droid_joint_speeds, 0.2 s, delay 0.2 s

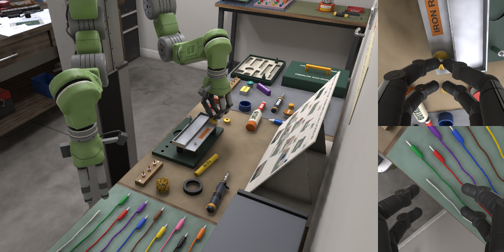R joints 50 -25 71 67 120 149 111, 318 -479 994, 0 0 -100, 75 -66 0, 56, tips 18 -36 147, 18 36 147, -18 36 147, -18 -36 146. L joints -31 -8 32 92 105 160 127, 403 25 953, 3 7 -100, -98 20 -1, 3, tips 19 9 146, 18 -9 146, -18 -10 147, -18 10 147. Torso joints 817. Base. Camera 792 -871 1551, -40 73 -56, 87 49 1

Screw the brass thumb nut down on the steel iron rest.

[0.00, 0.00, 0.00, 0.00, 0.00, 0.00, 0.00, 0.56, 0.000, 0.000, 0.000, 0.000, 0.000, 0.000, 0.000, 0.000, 0.000, 0.000, 0.000, 0.000, 0.02, -0.11, 0.20, -0.11, 0.45, -0.43, -1.84, 0.95, -0.005, 0.003, 0.000, 0.000, -0.005, 0.005, 0.000, 0.000, 0.000, 0.000, 0.000, 0.000, -0.001, 0.000, 0.000, 0.00]
